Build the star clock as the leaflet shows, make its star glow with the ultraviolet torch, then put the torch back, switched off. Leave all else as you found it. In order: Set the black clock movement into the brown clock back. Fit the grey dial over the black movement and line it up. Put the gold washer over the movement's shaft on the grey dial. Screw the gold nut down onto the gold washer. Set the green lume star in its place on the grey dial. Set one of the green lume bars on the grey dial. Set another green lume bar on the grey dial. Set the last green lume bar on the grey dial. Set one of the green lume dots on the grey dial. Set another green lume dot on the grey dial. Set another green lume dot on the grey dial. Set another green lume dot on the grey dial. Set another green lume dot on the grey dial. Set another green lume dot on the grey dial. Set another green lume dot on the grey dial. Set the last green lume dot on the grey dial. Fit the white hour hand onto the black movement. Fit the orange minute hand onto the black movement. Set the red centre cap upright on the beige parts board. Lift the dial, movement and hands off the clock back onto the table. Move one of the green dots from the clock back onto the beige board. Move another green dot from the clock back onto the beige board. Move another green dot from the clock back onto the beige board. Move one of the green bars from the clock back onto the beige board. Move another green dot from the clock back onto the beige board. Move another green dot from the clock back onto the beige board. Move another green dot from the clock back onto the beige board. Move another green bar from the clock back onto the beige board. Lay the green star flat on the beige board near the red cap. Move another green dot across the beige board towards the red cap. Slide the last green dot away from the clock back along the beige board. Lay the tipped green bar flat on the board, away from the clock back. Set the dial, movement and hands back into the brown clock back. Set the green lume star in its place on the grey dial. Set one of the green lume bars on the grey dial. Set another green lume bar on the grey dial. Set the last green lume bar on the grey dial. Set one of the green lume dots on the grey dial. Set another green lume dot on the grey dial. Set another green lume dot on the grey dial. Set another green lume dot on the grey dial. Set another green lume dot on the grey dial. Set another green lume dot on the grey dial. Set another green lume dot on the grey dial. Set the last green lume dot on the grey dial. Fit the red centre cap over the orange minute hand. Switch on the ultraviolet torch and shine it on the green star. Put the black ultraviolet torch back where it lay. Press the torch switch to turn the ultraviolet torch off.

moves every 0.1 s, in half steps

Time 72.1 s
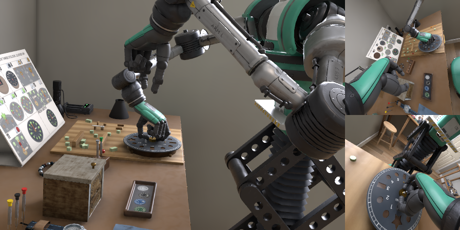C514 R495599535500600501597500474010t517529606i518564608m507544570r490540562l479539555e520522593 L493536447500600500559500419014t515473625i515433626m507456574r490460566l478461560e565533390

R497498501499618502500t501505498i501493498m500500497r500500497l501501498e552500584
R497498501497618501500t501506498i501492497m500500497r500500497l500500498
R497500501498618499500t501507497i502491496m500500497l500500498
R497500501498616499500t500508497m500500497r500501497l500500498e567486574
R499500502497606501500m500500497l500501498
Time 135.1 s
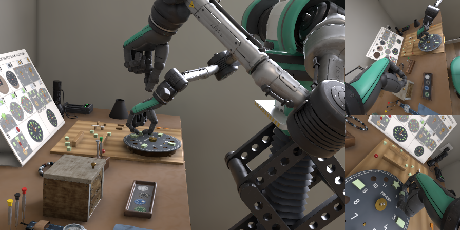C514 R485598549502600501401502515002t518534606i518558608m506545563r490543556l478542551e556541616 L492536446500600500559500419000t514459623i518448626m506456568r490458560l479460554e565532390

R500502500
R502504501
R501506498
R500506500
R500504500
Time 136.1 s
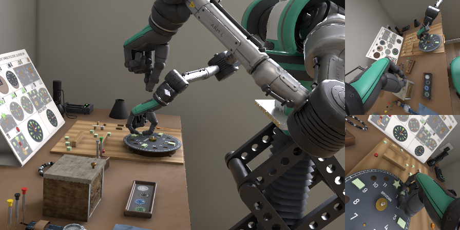C514 R485599549502600501401502515002t518534606i519558608m506545563r490543556l478542551e556541616 L492536446500600500559500419000t514459623i518448626m506456568r490458560l479460554e565532390

R501502498t500499500i499500500
Ri500501500
Rt500498500i500502500
R500498500t500497500i500503500
R500496500t500497501i499504500
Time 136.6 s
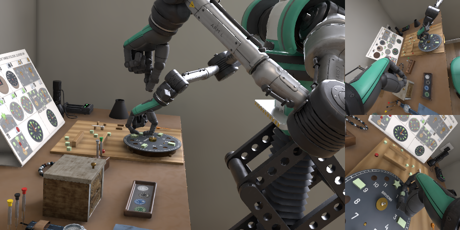C514 R485599548502600501401502515007t518531606i518560608m506545563r490543556l478542551e556542615 L492536446500600500559500419000t514459623i518448626m506456568r490458560l479460554e565532390

R500490500t500495501i499508500m500499504r500499502l500499501
R500482500t500497500i499506500m500500506r500498506l501498505
R488474504t500499499i500503500m500500506r500500505l500499504
R468470513m500500506r500499503l500499503
R441478523500502500500m500499505r500500502l500500502
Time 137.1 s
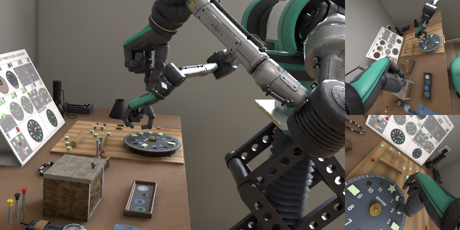C514 R480594550502600501401502515012t518528606i518566608m506544571r490541562l478540556e554540616 L492536446500600500559500419000t514459623i518448626m506456568r490458560l479460554e565532390

R421498529499504502500r500500502
R410516531499504502500m500500502r500500502l501500502
R409530533501504503500r500500502e468504476
R425534526500504504500r500500502l500500502
R451534519r500500502
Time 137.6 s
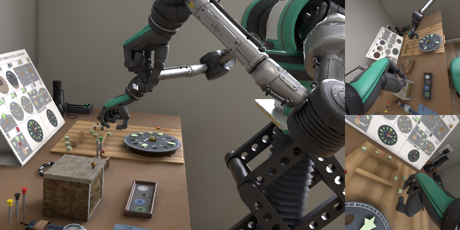C514 R459600557501600500402501519012t518528606i518566608m506544574r490541565l478540558e547541610 L492536446500600500559500419000t514459623i518448626m506456568r490458560l479460554e565532390

R475524510r500499501
R490512505r500499501l501499501
hold
hold
hold
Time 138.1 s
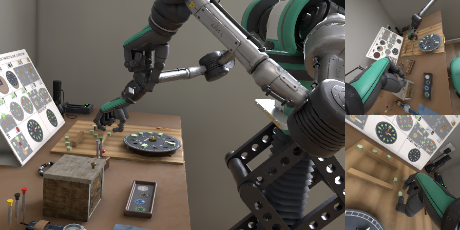C514 R457602558500600500402500519012t518528606i518566608m506544574r490540566l479539560e546542609 L492536446500600500559500419000t514459623i518448626m506456568r490458560l479460554e565532390

R500508496500502500500t500505500i500495500
R500516493
R500514493i501495500
R501508498i501495500
R500504500t500501500i501495500
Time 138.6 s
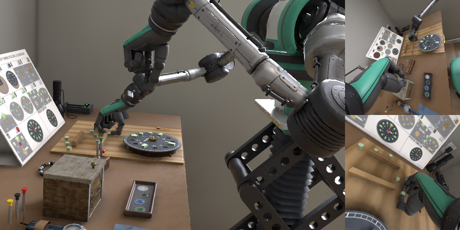C514 R457605557500600500402500520003t518533606i519559608m506544574r490540566l479539560e546543607 L492536446500600500559500419000t514459623i518448626m506456568r490458560l479460554e565532390

Rt500502500i500495500
Rt500498500i500499500
Rt500502499i500497498m500500499r500500499l500500499
R502496501t500506497i501494496m500500497r500500497l500500497
R504488498t501509496i502492495l501500497
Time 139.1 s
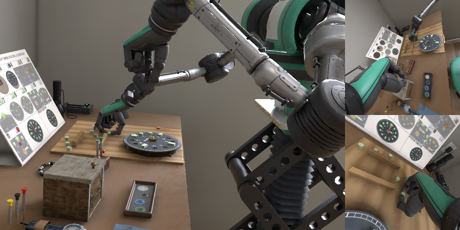C514 R457604557500600500402500520003t518533606i518558608m507544572r490540564l479539558e546543607 L492536446500600500559500419000t514459623i518448626m506456568r490458560l479460554e565532390

R515470483500498500500m500500497r500500497
R533456466t500507497i501493497m500500497r500500497l501501497
R554456444500498500500t500504498i500495498m500500497
R567466426500496500500t500505498i500494497m500500497r500500497l500500498
R575480417t501506497i501493496m500500497r500500497l500500498e501516484
